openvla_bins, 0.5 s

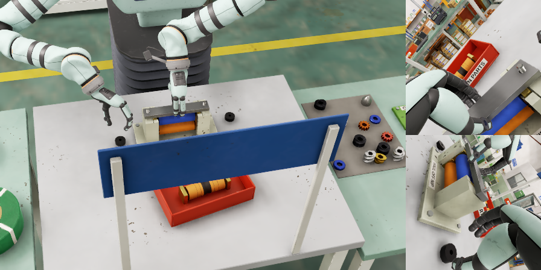R -237 -32 1638, 6 86 50, 91 15 -38, 46, tips 13 10 104, 18 69 105, 3 69 105. L -74 -73 1631, -6 68 73, -25 -72 65, 25, tips 13 -17 104, 18 -54 106, 3 -55 105. Base. Camera 1263, 5 -67 -74

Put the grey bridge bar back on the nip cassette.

128 128 128 128 128 128 145 128 128 128 128 128 128 128 128 128 127 129 129 128 128 128 69 126 149 134 129 114 133 127 121 131 128 128 128
